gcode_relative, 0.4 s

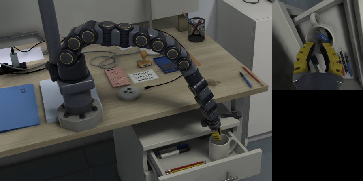R 498 -128 126, 33 18 -93, -44 -84 -32, 14. Camera -156 -1345 1170, 23 82 -52, 95 -31 -7

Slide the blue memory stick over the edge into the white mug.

G91 G1 X-11.7 Y-7.0 Z30.4 A0.0 B0.0 C0.0 S12.0
